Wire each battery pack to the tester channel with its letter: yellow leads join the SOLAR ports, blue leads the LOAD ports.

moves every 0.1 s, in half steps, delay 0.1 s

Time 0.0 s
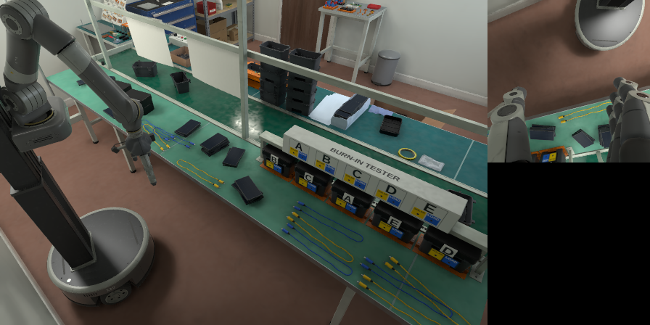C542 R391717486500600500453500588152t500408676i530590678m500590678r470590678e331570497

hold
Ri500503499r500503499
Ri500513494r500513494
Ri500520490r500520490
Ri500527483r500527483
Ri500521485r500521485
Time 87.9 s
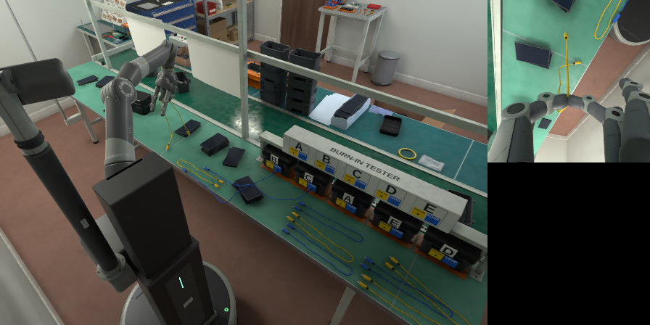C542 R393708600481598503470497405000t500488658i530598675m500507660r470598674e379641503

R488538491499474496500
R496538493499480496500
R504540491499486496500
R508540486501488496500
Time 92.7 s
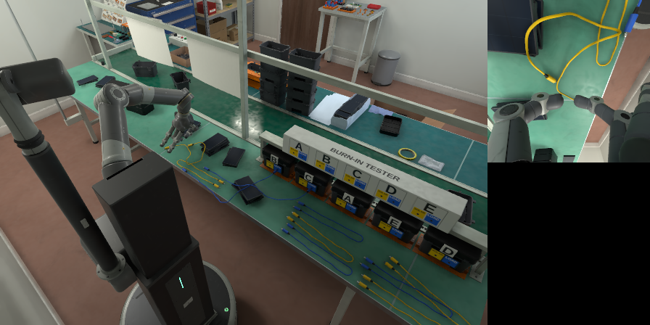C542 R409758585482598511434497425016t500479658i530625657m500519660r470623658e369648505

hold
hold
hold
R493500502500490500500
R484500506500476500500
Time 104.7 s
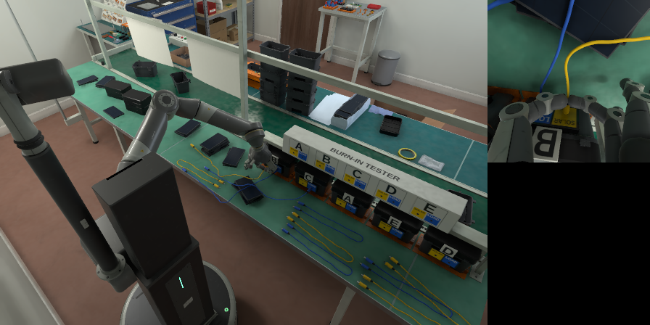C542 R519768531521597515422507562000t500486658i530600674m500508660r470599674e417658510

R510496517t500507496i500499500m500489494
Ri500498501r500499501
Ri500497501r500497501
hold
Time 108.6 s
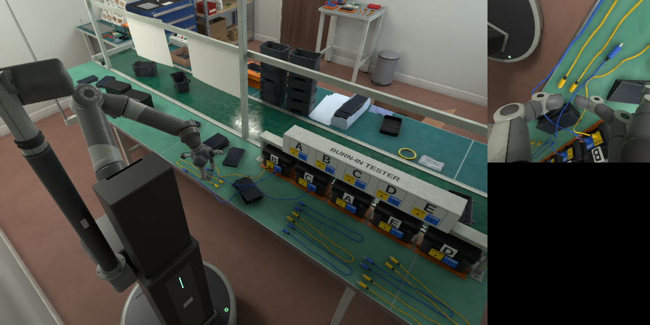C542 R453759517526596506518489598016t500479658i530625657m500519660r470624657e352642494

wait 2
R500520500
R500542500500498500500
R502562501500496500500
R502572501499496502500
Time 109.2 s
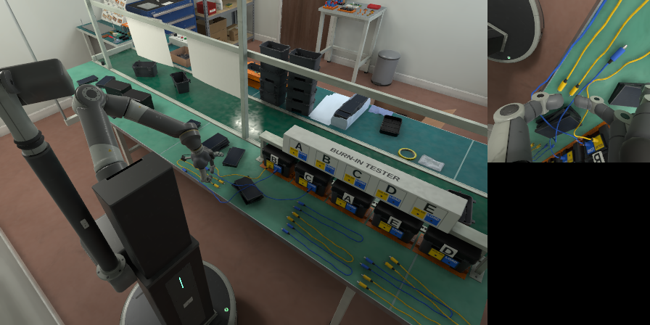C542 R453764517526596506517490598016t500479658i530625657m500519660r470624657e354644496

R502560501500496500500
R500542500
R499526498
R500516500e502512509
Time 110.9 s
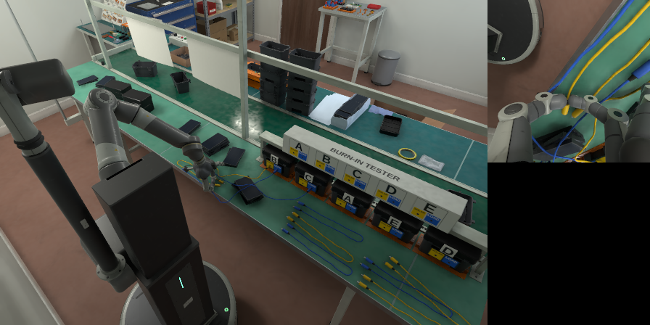C542 R453779517525597506515490598000t500485658i530625657m500509661r470624657e358651503

R501492504t500503498i500498502m500493496r500498502
R500480500500500500500t500508496i500493506m500487492r500495504
R499470498498500501500t500510495i500493506m500488492r500493506
R500460500496500501500t500506497i500492506m500492495r500492506
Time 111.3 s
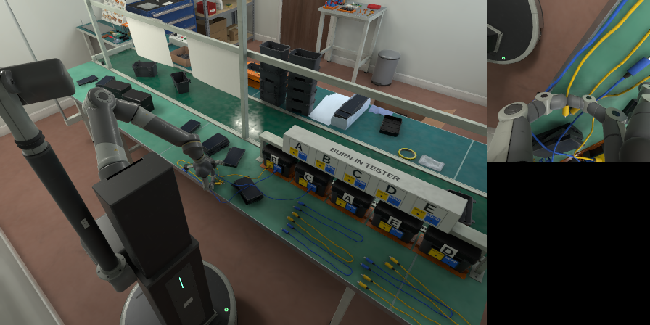C542 R453776517525597506514490598000t500485658i530621660m500506660r470621659e358650502

R501446502491500502500t500506497i500492506r500492506
R499448502491500502500i500492506r500492506
R500466500494500500500t500507496i500492505m500491494r500492505
R502484501i500492505m500490494r500492505
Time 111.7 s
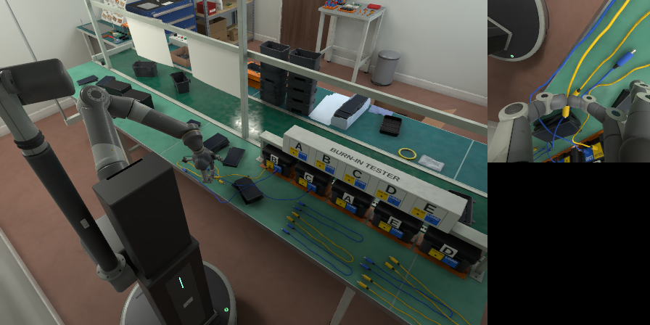C542 R453765517524597501514495599000t500485658i530611668m500507660r470612667e355645498

R502494501498500499500t500506497i500492505m500492495r500492505
Ri500492505r500492504
Ri500493504r500492504
Rr500492504
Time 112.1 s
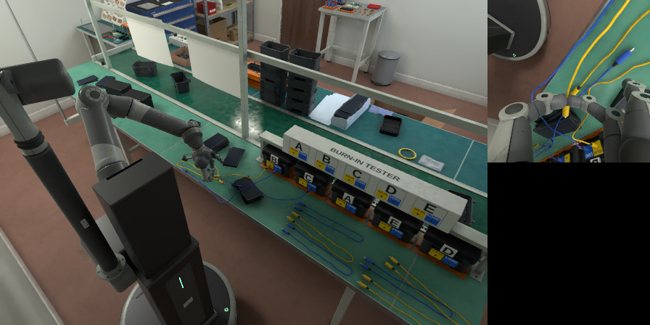C542 R453764517524597500515497599000t500485658i530601674m500507661r470602673e354645498

hold
hold
R498478506499494496500
R498452514499484489500i500498500r500499501
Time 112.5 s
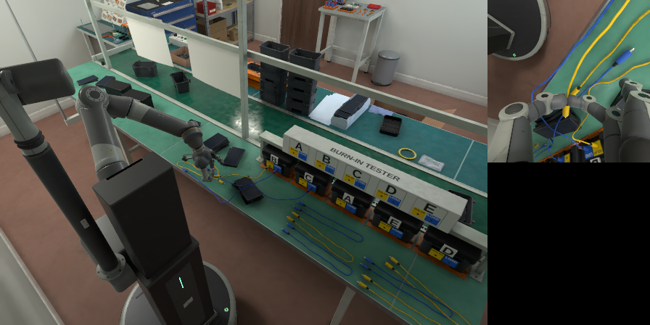C542 R453764517525597500514497599000t500485658i530599675m500507661r470595676e354645498

R497422520499474481500
R498400524498468475500i500498501m500491494
R499390529501466471500i500498501
R498384531504464470500t500507496m500489493
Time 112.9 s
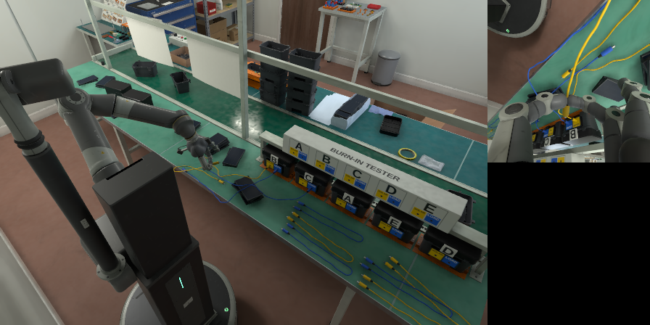C542 R453745522539592506492497600000t500485658i530596676m500507661r470595676e343642488

R499382527505466472500t500509495m500487492
R500382523505468474500m500486491
R499380518506470477500t500511494m500484490
R498380514507474481500t500512493m500482488
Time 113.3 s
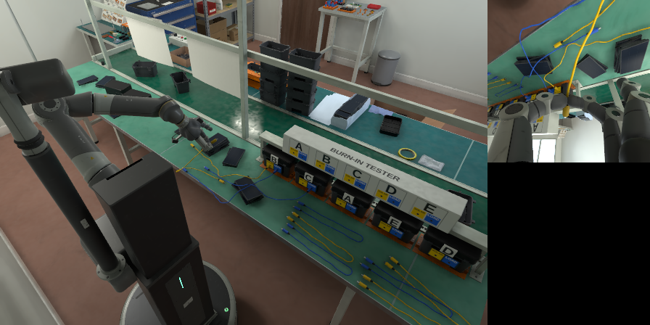C542 R453718528553582522466497594000t500486658i530595676m500507661r470595676e332637473

R498378508507478483500
R498378506506480485500
R497378505506482487500
R498378506507482489500
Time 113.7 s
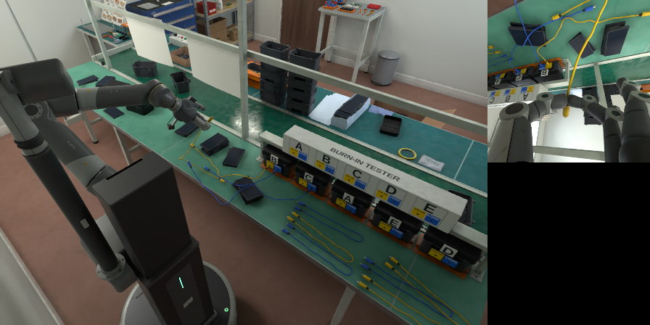C542 R452691530557574535450497587000t500486658i530595676m500507661r470595677e327633459

R498378506507480489500e505472452
R499380504507480487500e508472453
R499380504509482488500e511474459
R497384503509484490500e514474464
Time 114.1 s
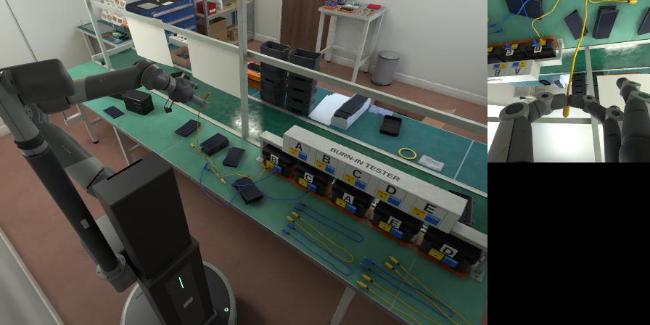C542 R452663531556567548437497578000t500486658i530595676m500507661r470595677e328627449

R497404503506486493500
R493428504503488495500
R490446508503492497500
R487454509502494499500
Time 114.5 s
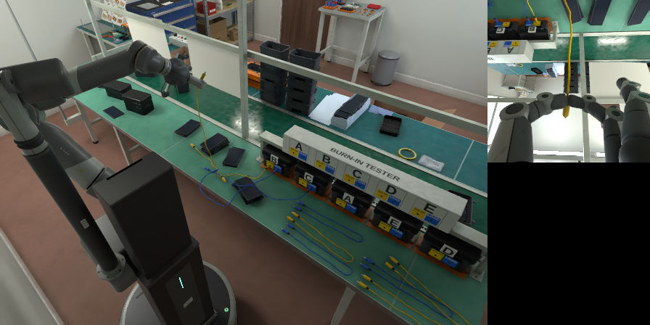C542 R450644532554562556429497571000t500486658i530595676m500507661r470595677e331622443

R487458509
R486462507500496500500t500509495i500499500m500486492r500499500
R483462508500494500500t500506497m500491495
R485462509500494500500e509490488
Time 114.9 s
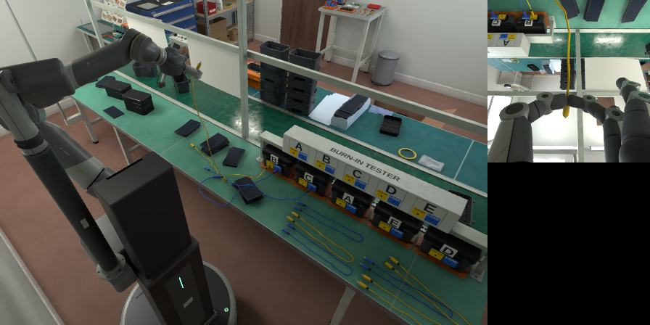C542 R447634534552562559427497568000t500486658i530594676m500507661r470594677e332621442

R488470507500496500500e509492490
R490478506t500504498i500504498m500494497r500504498
R495488503i500508496r500508496
Ri500510495r500510495
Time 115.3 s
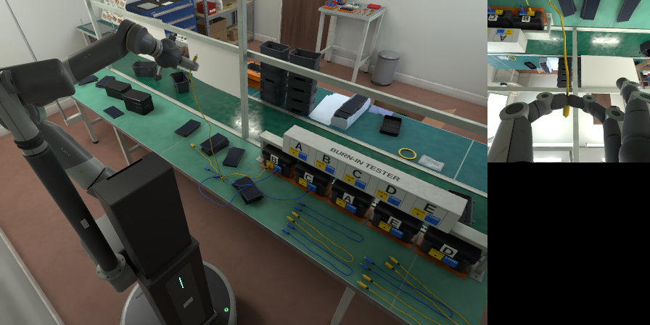C542 R444628536551562560425497566000t500486659i530595675m500507661r470595676e334620440

Ri500509496r500509496
hold
Ri500504498r500504498
hold
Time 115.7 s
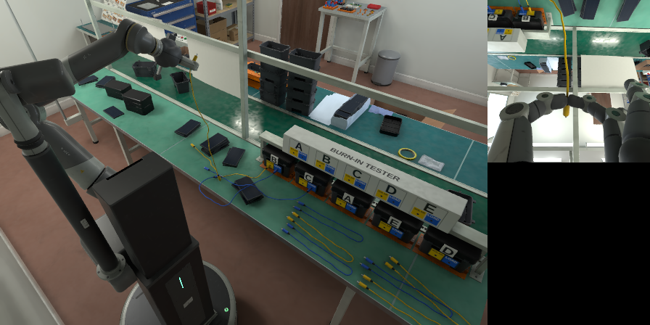C542 R444628536551562560425497566000t500486659i530606671m500507661r470606671e334619440

hold
hold
hold
hold
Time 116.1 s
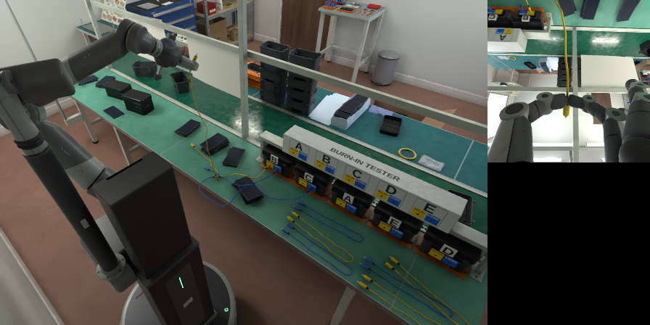C542 R444628536551562560425497566000t500486659i530607670m500507661r470607670e334619440

hold
hold
hold
hold
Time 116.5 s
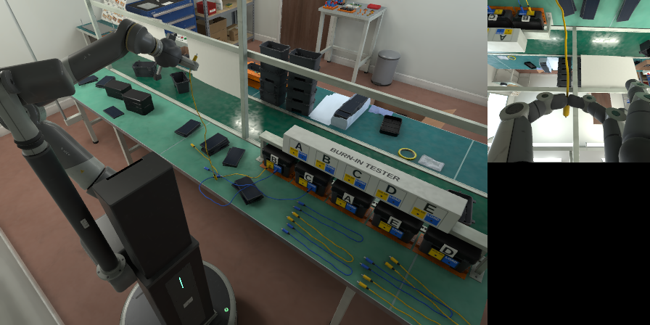C542 R444628536551562560425497566000t500486659i530607670m500507661r470607670e334619440

hold
hold
hold
Re490512520
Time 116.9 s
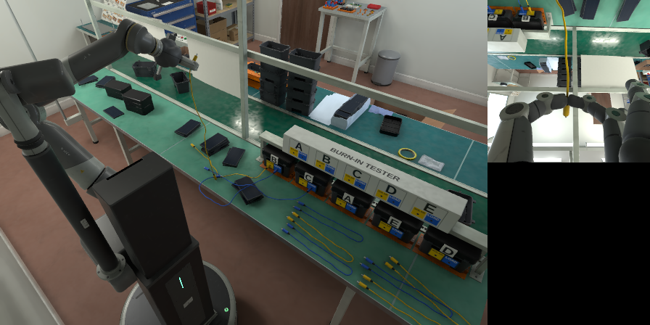C542 R444628536551562560425497566000t500486659i530607670m500507661r470607670e334619440

Re483524539
Re483528547
Re485528548
Re487528548
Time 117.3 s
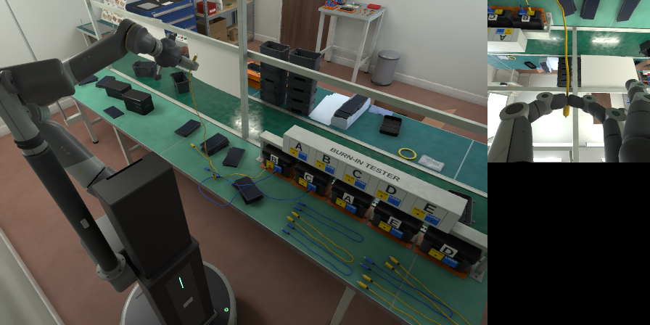C542 R444628536551562560425497566000t500486659i530607670m500507661r470607670e331624447

Re491530549
Re493530548
Re497530549
Re499530549
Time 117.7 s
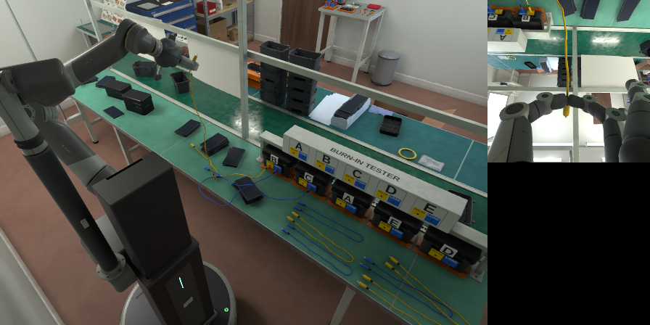C542 R444628536551562560425497566000t500486659i530607670m500507661r470607670e329630458

R495488505e502518532
R487472509e506500510
R481462509e507492496
R476458512e506490493
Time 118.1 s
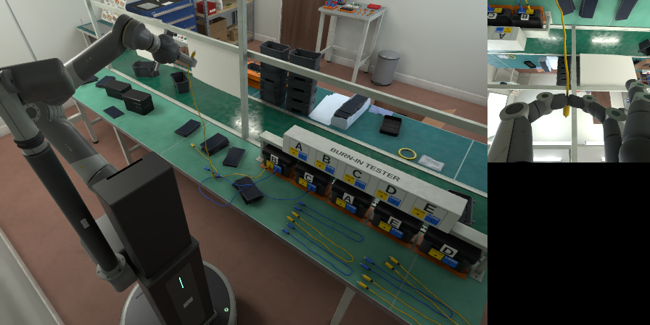C542 R442624537551562560425497566000t500486659i530607670m500507661r470607670e329634465

R472466519
R467480524500498500500
R464492526
R465500524
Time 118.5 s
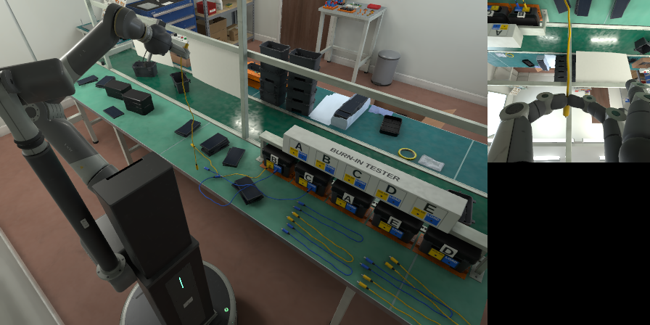C542 R436618541550562560425497566000t500486659i530607670m500507661r470607670e330633464

R467508524
R469516523
R477524515502500501500
R488532505
